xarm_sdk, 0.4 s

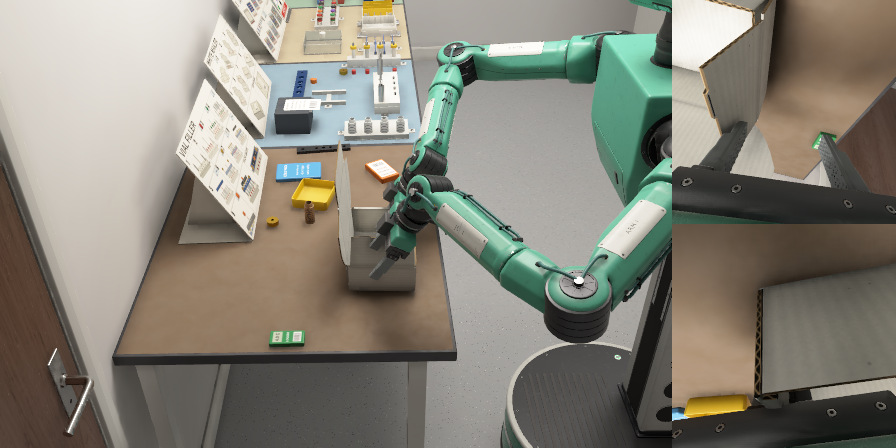R 651 -63 24, 55 -2 -83, 2 100 -1, 9. L 664 216 134, 52 -9 -85, 1 99 -11, 79. Base. Camera 657 1409 1075, 6 -81 -58, -100 -4 -5
right.set_servo_cartesian([651.3, -63.1, 24.1, -179.3, 33.5, 179.3])
right.set_gripper_position(70)
left.set_servo_cartesian([663.8, 215.9, 133.9, -172.9, 31.2, -176.6])
left.set_gripper_position(613)
base.move(0.0, 0.0, 0.0)

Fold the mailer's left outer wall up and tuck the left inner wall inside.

right.set_servo_cartesian([653.0, -64.4, 17.9, -178.9, 35.5, 180.2])
right.set_gripper_position(0)
left.set_servo_cartesian([663.3, 165.1, 119.0, -180.1, 35.1, -180.5])
left.set_gripper_position(614)
base.move(0.0, 0.1, 0.0)
